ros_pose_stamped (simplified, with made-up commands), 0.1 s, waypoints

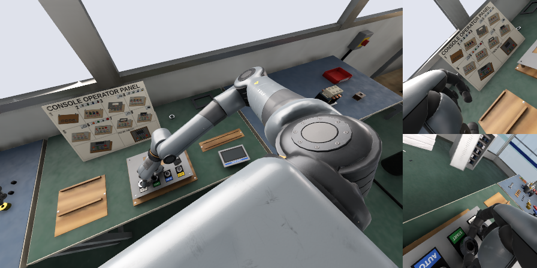R 379 38 57, -1 1 -100, -16 99 1, 12, tips 16 27 107, 26 66 109, 6 44 66, -13 41 58. L 420 394 291, 0 0 -100, -91 42 0, 19, tips 18 -21 108, 26 -70 109, 6 -44 75, -13 -40 67. Base. Head -33 57. Camera 109 -37 715, 45 -29 -84, -54 -84 0
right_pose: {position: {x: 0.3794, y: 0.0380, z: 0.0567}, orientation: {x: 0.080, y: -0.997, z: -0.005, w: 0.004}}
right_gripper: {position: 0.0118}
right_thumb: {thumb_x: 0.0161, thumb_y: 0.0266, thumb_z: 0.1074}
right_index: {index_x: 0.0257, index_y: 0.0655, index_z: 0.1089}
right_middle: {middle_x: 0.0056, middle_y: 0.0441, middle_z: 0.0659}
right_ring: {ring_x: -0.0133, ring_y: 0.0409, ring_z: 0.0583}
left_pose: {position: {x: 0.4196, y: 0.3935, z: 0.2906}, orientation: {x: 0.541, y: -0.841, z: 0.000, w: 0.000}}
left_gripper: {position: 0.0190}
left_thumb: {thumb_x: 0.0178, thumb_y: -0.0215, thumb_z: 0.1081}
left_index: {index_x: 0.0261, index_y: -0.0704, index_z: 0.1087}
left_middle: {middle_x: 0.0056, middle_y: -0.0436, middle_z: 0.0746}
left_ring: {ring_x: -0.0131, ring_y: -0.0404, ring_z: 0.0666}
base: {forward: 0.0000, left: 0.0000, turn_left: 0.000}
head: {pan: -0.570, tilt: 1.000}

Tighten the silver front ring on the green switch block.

right_pose: {position: {x: 0.3769, y: 0.0367, z: 0.0575}, orientation: {x: -0.145, y: -0.989, z: -0.008, w: -0.002}}
right_gripper: {position: 0.0000}
right_thumb: {thumb_x: 0.0189, thumb_y: 0.0375, thumb_z: 0.1033}
right_index: {index_x: 0.0247, index_y: 0.0535, index_z: 0.1029}
right_middle: {middle_x: 0.0056, middle_y: 0.0451, middle_z: 0.0639}
right_ring: {ring_x: -0.0133, ring_y: 0.0416, ring_z: 0.0575}
left_pose: {position: {x: 0.4195, y: 0.3940, z: 0.2903}, orientation: {x: 0.539, y: -0.842, z: -0.001, w: 0.000}}
left_gripper: {position: 0.0203}
left_thumb: {thumb_x: 0.0183, thumb_y: -0.0216, thumb_z: 0.1081}
left_index: {index_x: 0.0259, index_y: -0.0704, index_z: 0.1095}
left_middle: {middle_x: 0.0056, middle_y: -0.0440, middle_z: 0.0743}
left_ring: {ring_x: -0.0132, ring_y: -0.0404, ring_z: 0.0667}
base: {forward: -0.0001, left: 0.0001, turn_left: 0.001}
head: {pan: -0.569, tilt: 1.000}
